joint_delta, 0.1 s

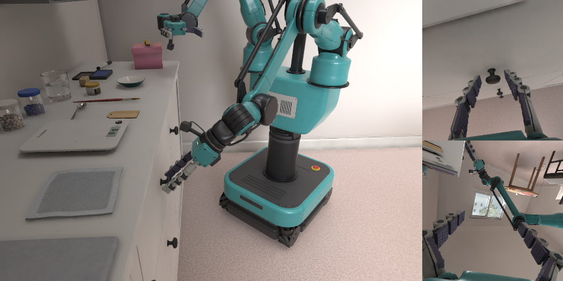R joints 39 24 144 84 108 86, 463 -219 414, 35 93 -10, -94 35 -3, 116. L joints 3 71 132 38 61 122, 836 84 96, 50 -51 -70, -71 -70 0, 56. Torso joints 23. Camera 1230 602 561, -65 -60 -47, -67 74 -1

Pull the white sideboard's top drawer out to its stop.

R500501500500500500500 L498503501498495503460
